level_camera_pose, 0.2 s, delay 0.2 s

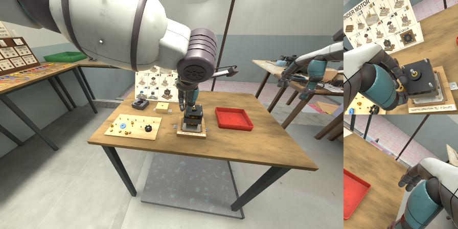R 488 200 427, 0 100 -1, 13 1 99, 90, tips 22 3 153, 34 113 155, 9 113 154. L 61 279 394, 3 100 0, 19 -1 -98, 15, tips 21 -40 153, 34 -76 154, 9 -76 154. Base. Head 4 38. Camera 420, 0 61 79, 100 0 0
R622550357500600499513501599090t500500500i500500500m500500500 L515570348503600500519499402015t500500500i500500500m500500500 B500500500 E500500

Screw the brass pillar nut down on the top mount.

L516570348500600500561501421003t500492500i500507500m500503500
